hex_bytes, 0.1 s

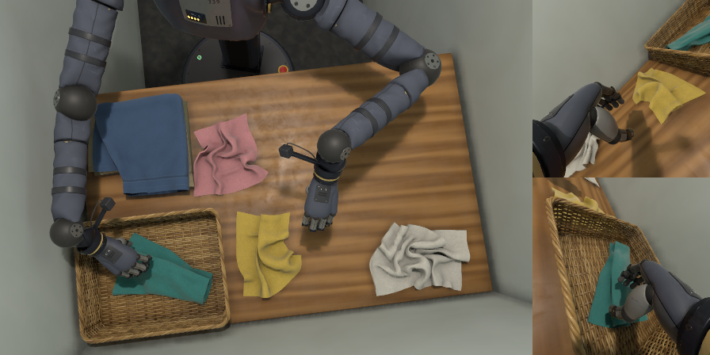R -354 1082 -102, 5 100 -5, 78 -7 -62, 50, tips 15 14 124, 21 79 125, 4 79 126, -13 79 122, -28 81 109. L 112 997 14, -3 98 -18, 15 18 97, 54, tips 15 -12 125, 21 -81 126, 4 -81 126, -13 -82 122, -28 -84 110. Base. Camera 1169, 0 100 10, 100 0 0

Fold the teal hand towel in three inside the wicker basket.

8008008008008008007B98008008008008008008008008008008008008008008008008008008008008006F7800800800800800800800800800800800800800800800800800800
